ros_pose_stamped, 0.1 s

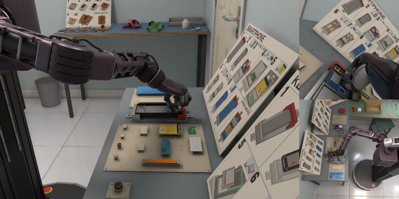R 594 -23 832, 19 0 -98, 98 3 19, 1, tips 15 29 90, 15 48 91, 5 37 55, -8 35 49, -18 34 45. Base. Camera 610 -838 1234, -13 90 -41, 99 12 -4
pose: {position: {x: 0.5936, y: -0.0227, z: 0.8320}, orientation: {x: 0.692, y: 0.716, z: 0.065, w: 0.067}}
gripper: {position: 0.0015}
thumb: {thumb_x: 0.0146, thumb_y: 0.0287, thumb_z: 0.0904}
index: {index_x: 0.0154, index_y: 0.0482, index_z: 0.0914}
middle: {middle_x: 0.0054, middle_y: 0.0373, middle_z: 0.0554}
ring: {ring_x: -0.0082, ring_y: 0.0354, ring_z: 0.0495}
little: {little_x: -0.0180, little_y: 0.0339, little_z: 0.0450}
base: {forward: 0.0000, left: 0.0000, turn_left: 0.000}

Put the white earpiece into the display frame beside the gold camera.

pose: {position: {x: 0.5935, y: -0.0222, z: 0.8273}, orientation: {x: 0.691, y: 0.716, z: 0.089, w: 0.042}}
gripper: {position: 0.0000}
thumb: {thumb_x: 0.0153, thumb_y: 0.0318, thumb_z: 0.0892}
index: {index_x: 0.0159, index_y: 0.0453, index_z: 0.0900}
middle: {middle_x: 0.0054, middle_y: 0.0373, middle_z: 0.0553}
ring: {ring_x: -0.0082, ring_y: 0.0355, ring_z: 0.0493}
little: {little_x: -0.0178, little_y: 0.0339, little_z: 0.0450}
base: {forward: 0.0000, left: 0.0001, turn_left: 0.000}
